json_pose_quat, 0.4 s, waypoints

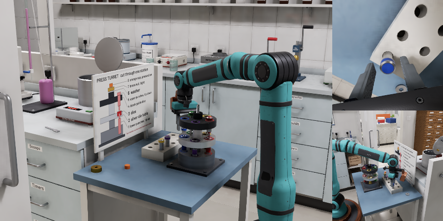R 626 -157 889, 0 0 -100, 50 87 0, 43. Camera -548 1196 1442, 67 -70 -26, -72 -69 1
{"arm": {"position": [0.626, -0.157, 0.889], "rotation": [0.001, 0.259, 0.966, -0.002], "gripper": 0.043}}

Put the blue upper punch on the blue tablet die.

{"arm": {"position": [0.626, -0.157, 0.891], "rotation": [0.000, 0.259, 0.966, -0.002], "gripper": 0.000}}
